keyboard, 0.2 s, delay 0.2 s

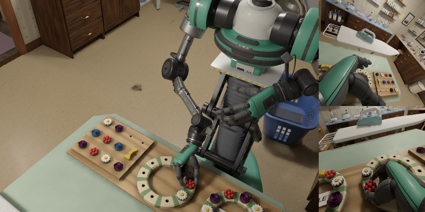R 117 975 633, 25 73 -64, -93 0 -36, 17, tips 16 25 124, 15 68 125, 7 45 63, -10 43 56, -22 42 51. L 213 646 708, -74 44 51, 51 -12 85, 96, tips 15 12 123, 21 -106 124, 4 -106 125, -13 -107 122, -28 -104 102. Camera 1021, 1 69 73, 100 -1 0

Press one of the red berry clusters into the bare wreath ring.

R> d1 r1 x15 thumb -1 -7 3 index -2 7 4
